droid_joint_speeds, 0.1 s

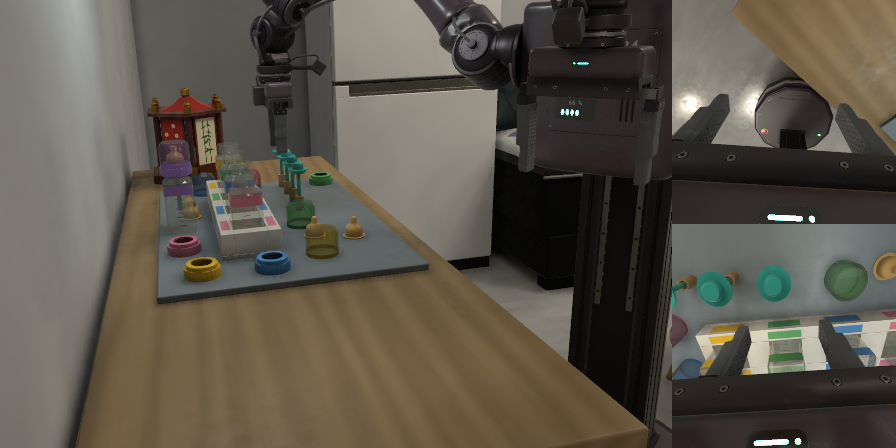R joints 25 134 -41 108 -68 35 -53, 271 -570 155, 1 0 -100, 59 80 1, 70. L joints 140 17 -125 90 -75 47 154, 501 104 230, 0 0 -100, 0 -100 0, 110. Torso joints 573. Base. Camera 1180 332 384, -73 -61 -30, -63 77 -3

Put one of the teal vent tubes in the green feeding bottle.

[0.32, 0.26, -0.72, -0.02, 0.19, 0.00, -0.49, 0.37, 0.00, 0.00, 0.00, -0.01, 0.00, 0.00, 0.00, 0.00, 0.000, 0.000, 0.000, 0.00]
